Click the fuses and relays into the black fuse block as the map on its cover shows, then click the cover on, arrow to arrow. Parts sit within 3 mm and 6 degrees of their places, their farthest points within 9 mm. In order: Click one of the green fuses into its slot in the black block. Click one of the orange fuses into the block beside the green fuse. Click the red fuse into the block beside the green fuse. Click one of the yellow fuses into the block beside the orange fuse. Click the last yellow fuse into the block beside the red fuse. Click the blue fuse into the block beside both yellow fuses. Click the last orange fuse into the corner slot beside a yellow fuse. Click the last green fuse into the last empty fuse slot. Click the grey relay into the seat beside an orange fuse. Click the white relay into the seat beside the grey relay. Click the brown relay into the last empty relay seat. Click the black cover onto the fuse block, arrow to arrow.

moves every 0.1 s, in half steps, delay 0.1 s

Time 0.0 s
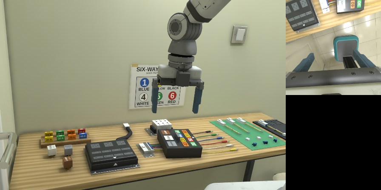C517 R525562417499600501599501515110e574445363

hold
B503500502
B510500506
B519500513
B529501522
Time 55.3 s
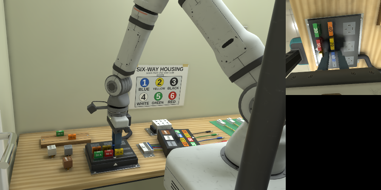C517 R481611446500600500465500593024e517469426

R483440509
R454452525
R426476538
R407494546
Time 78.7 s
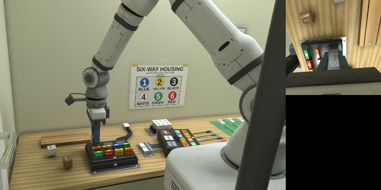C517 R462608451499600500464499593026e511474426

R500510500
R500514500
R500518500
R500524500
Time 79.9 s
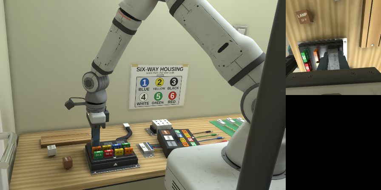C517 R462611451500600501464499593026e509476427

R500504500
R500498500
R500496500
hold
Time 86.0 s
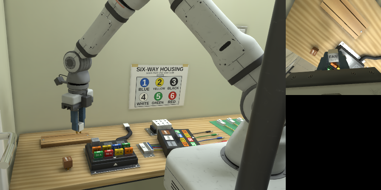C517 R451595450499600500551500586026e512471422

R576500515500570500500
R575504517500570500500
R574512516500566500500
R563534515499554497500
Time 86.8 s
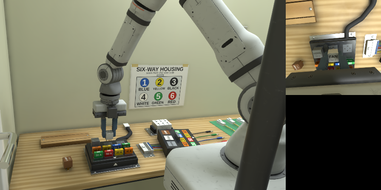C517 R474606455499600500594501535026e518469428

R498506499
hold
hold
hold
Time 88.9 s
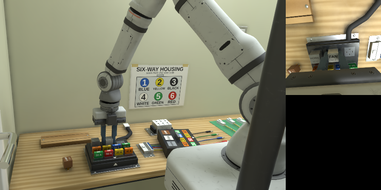C517 R473611455500600500593501535026e515473430

R500496500
hold
hold
R500498500500500500512
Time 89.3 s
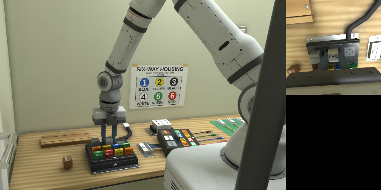C517 R473611455500600500593500536026e515473430

hold
R500500500
hold
hold
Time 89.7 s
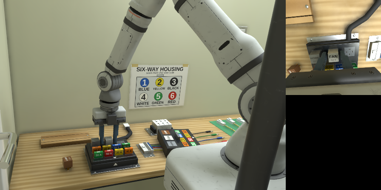C517 R473611455500600500593501536038e515473430

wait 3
R500486500
R500470500
R497444496
R490430490500500500510
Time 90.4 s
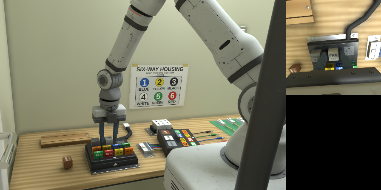C517 R473609455500600500593501536038e516471429

R464442466500496500500
R439468441500494500500
R422490426501492498500
R419500424501490498500
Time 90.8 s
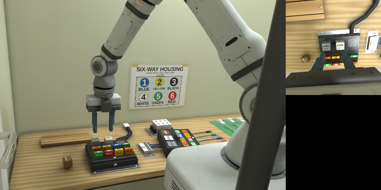C517 R467598449499600500593501538048e519466422

R421506424500490500500
R424514427499490502500
R438534440500492500500
R453554457500492500500
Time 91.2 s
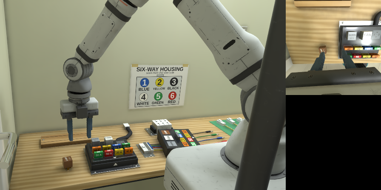C517 R450599433500600500590500544048e510471414

R474554476
R492540491
R500518500
hold
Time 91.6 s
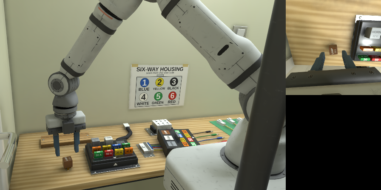C517 R444608427500600500588499547048e502478412

R500500500
hold
R500500500
R500506500
R500516500
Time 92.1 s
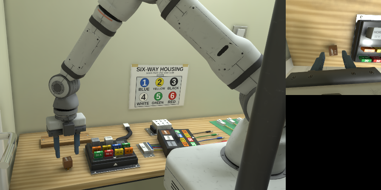C517 R444609427500600500588500547048e501479412

R500528500
R500536500
R500534500
R500524500
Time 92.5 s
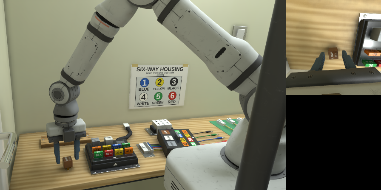C517 R444615427500600500588500547048e499482413

hold
hold
hold
R500500500500500500460
R500500500500500500460
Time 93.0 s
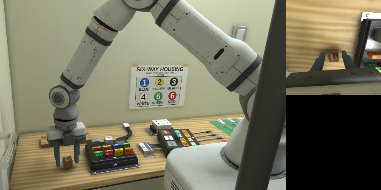C517 R444618427500600500588500547048e497484413

R500500500500500500460
R500500500500500500464
hold
hold
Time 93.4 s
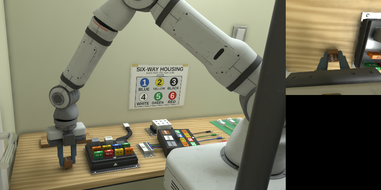C517 R444618427500600500588500547026e497484413

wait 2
R500486500
R502468501500502500500
R503442502500510500500
R509424505500522500500
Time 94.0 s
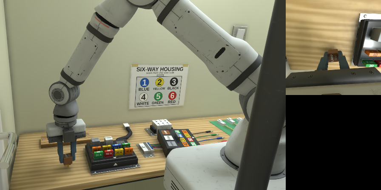C517 R444612427500600500590500545026e500480412

R517418514500542500500
R530426524500560500500
R545450534500568500500
R554470542500570500500
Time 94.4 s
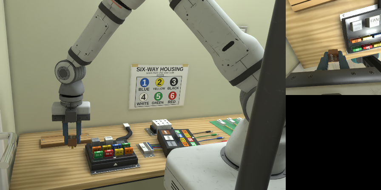C517 R450597432500600500600500508026e510470413

R562488549500570500500
R563494551500570500500
R566498551501568498500
R566500551501568498500
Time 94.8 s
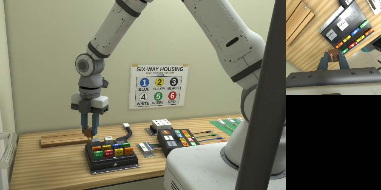C517 R461595441499600500594501465026e516466417

R566500551501570498500
R566500551500570500500
R564504550502570501500
R562512549501566498500
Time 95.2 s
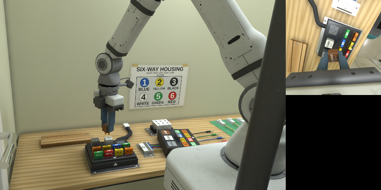C517 R474595451499600500566500425026e523463422

R553534541501554498500
R540554532500538500500
R522554517
R508540507500506500500
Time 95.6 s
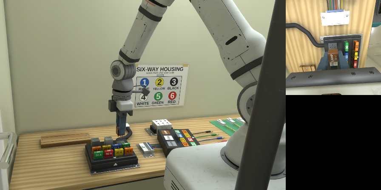C517 R484603459499600500536500407026e525465429

R500520500
hold
hold
hold
hold
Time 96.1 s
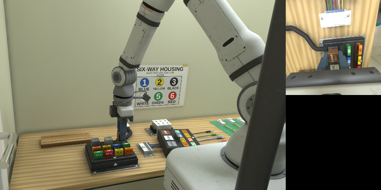C517 R485607460499600500535500406026e523468432

R500504500
R500506500502500501500
R500510500
R500510500
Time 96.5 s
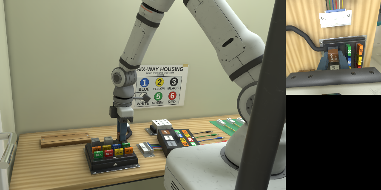C517 R485608460499600500535501406026e522468432

R500512500
R500514500
R500518500
R500520500
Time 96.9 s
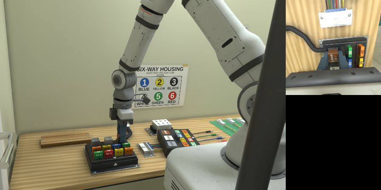C517 R485610460499600501535501406026e521469433

R500526500
R500530500
R500530500
R500530500
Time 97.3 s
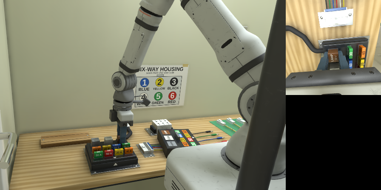C517 R485611460499600501535501406026e520471434

hold
hold
R500522500
R500514500
R500506500
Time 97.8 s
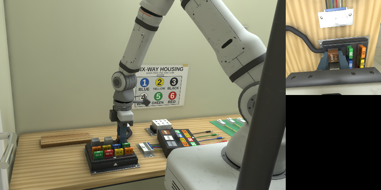C517 R485611460499600501535501406026e520471434

R500498500
R500496500
hold
hold
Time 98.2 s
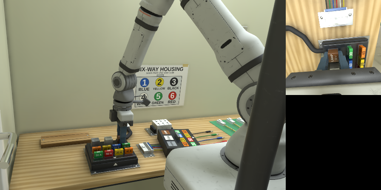C517 R485611460499600501535501406026e521470434

R500498500500500500512
R500500500
hold
hold
hold
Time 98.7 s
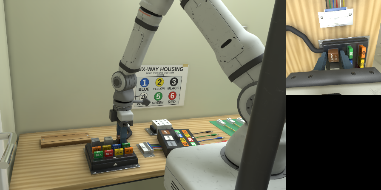C517 R485611460499600501535501406038e520470434

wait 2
R500486500
R504470500500498500496
R520450505500488500500
R541442509500474500500
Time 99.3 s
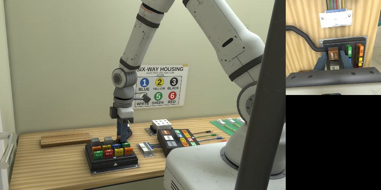C517 R485607460499600501537501407038e522468433

R566456514498454499500
R583478519498438499500
R593494523498428499500
R593498523500426500500
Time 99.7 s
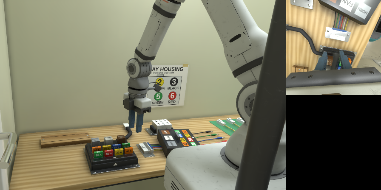C517 R499600463499600500566500425034e533461431

R594500521500426500500
R592500520501428498500
R593500523501428498500
R591500522500428500500
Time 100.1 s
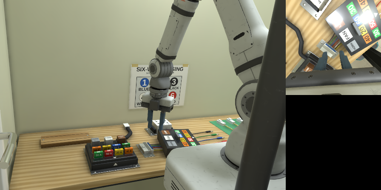C517 R519600468499600500595501468034e543458435

R589504521500434500500
R581510518500442500500
R559516513501462498500
R536518509499482497500
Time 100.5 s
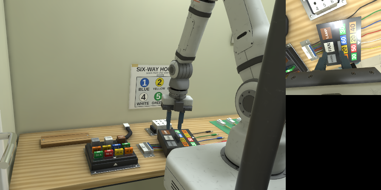C517 R536601472499600500599501511034e553457438

R514514503
hold
R500500500
hold
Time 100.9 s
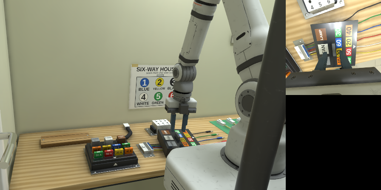C517 R539603473500600500599500515034e554458442

hold
R501504503502500501500
R502512505
R502524505
R502530505
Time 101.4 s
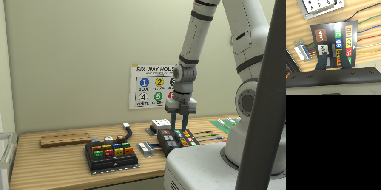C517 R539604474500600500599500515034e554459443

R501528503
R502520501
hold
R500502500
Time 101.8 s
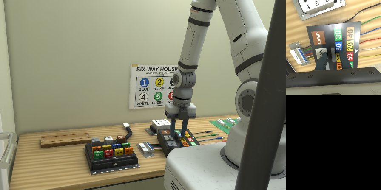C517 R540610474500600500599500515034e552463448

hold
R500500500502500501466
hold
hold
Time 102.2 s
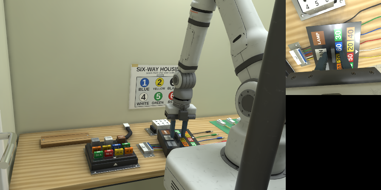C517 R540610474500600501599500515033e552463448

hold
hold
hold
hold
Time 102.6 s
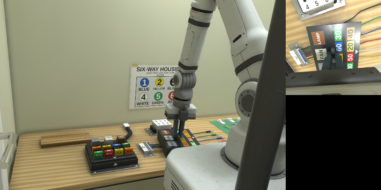C517 R540610474499600501599500515009e552463448

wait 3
R500486500
R498468499
R497440498500508500500
R490420494500518500500
R472410489498534499500
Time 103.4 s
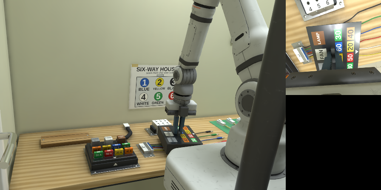C517 R539602474499600501599500511009e555456438

R452416480498550499500
R426442472500558500500
R410472465500558500500
R401492460500558500500
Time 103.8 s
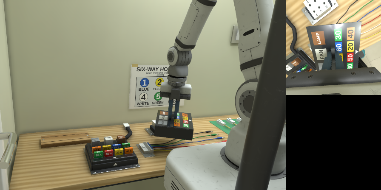C517 R530588470500600501598500482009e556451427

R396500460500560500500
R397500458500560500500
R397502458499560502500
R396502460501560503500
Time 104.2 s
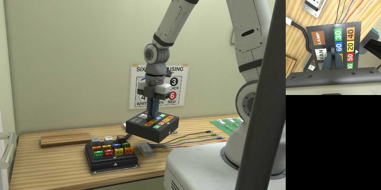C517 R509587462501600501582500443009e546452423

R396502460502558501500
R396506460500556500500
R401514460499552502500
R423536470499538502500
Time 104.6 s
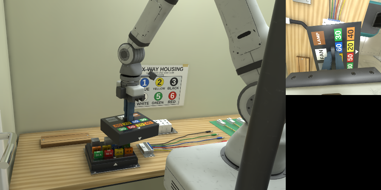C517 R488587453501600501552500415009e536455420

R449556480501522503500
R475558491
R490544497500502500500
R500522500
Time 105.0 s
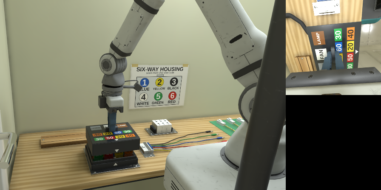C517 R476596448500600501535501407009e524462422

hold
hold
hold
R500504500
